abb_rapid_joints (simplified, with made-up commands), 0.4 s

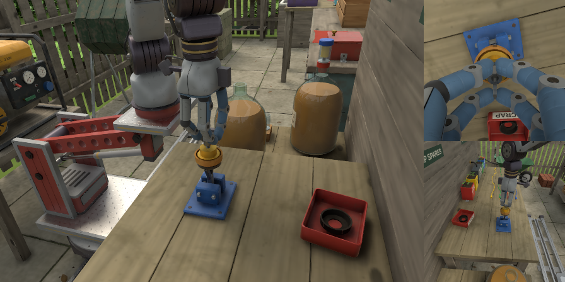R joints 51 19 105 0 55 -129, 632 -396 167, 1 0 -100, 21 98 0, 0, tips 18 -7 146, 18 8 146, -18 7 146, -18 -7 147. Torso joints 327. Base. Camera 804 -867 452, -28 81 -52, 95 30 -5
MoveAbsJ [50.8,18.9,105.2,0.3,55.4,-128.9], v10, fine, tool0;
g_MoveTo 0.0;
Set_thumb [18.0,-6.6,146.0];
Set_index [18.4,7.8,145.9];
Set_middle [-18.4,7.5,146.4];
Set_ring [-18.4,-6.9,146.7];
Set_torso [326.9];
Set_base [0.0,0.0,0.0];

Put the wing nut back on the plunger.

MoveAbsJ [50.8,19.1,105.4,0.3,55.1,-129.0], v10, fine, tool0;
Set_thumb [18.0,5.8,139.6];
Set_index [18.4,-10.2,136.9];
Set_middle [-18.4,-12.2,135.6];
Set_ring [-18.4,13.8,135.8];
